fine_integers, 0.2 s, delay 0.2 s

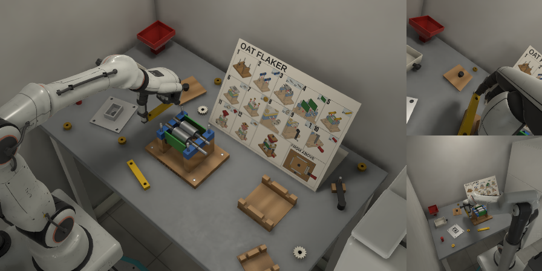R 550 86 962, 1 0 -100, 100 -6 1, 76, tips 21 0 177, 21 131 178, 9 64 89, -14 61 80, -31 59 72. Base. Camera -110 -724 2101, 45 43 -78, 67 -74 -2
54967,8584,96236,22822,21550,130,7641,2097,-35,17660,2132,13082,17806,910,6392,8930,-1409,6090,7969,-3113,5939,7234,0,0,0

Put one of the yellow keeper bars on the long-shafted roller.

52919,2156,102216,22543,21988,151,6129,2223,2231,17761,2255,10942,17852,913,6395,8920,-1422,6149,7928,-3063,5935,7232,3,23,2
